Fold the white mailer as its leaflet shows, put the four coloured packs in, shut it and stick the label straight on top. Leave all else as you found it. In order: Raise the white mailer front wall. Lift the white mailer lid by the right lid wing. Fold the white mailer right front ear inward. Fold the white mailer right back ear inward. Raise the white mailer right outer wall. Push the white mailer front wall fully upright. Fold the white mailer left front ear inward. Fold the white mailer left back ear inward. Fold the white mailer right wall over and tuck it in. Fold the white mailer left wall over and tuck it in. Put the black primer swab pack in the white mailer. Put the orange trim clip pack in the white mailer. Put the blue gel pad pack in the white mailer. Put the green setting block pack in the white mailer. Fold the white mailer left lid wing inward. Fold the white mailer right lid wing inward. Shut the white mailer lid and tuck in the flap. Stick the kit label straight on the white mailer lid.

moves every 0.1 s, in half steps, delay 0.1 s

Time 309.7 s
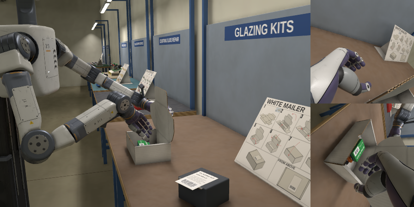C511 R487592546560580502484509598034t515522624i521572626m504572625r487572622l472574609e405574472 L509587622523541412403502476043t515482624i521424625m504424625r487423622l473422609e405535685

hold
hold
R512522503t501502500i500499500r500497500l500498500
R526544508501498502500t501507499i500496499m500498499r500495500l500495500
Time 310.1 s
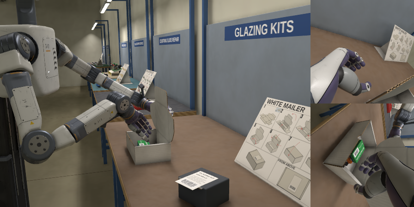C511 R487592546560580502484509598036t515521624i521573626m504573625r487573622l472575609e405574473 L509587621523541412403502476043t515482624i521424625m504424625r487423622l473422609e405535685

R531556510t500505500i500495500m500495500
R529556506t501508498i499495499m500497499e505504520
R521554503t500500501i500498500m500497500e500506518
R515550504t500507498i500496499e500504513
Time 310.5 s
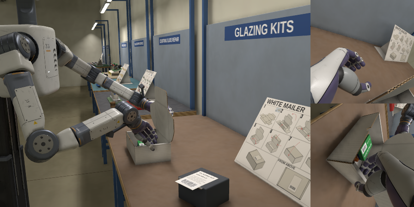C511 R493604548560580503483509598025t515529623i521567625m504569625r487568622l472570609e407575476 L509587621523541412403502476043t515482624i521424625m504424625r487423622l473422609e405535685

R512546503t499497501i500500501e501504511
R512540503t500506499i500497500m500499500
R508526503t500496501i500502500
Ri500501500
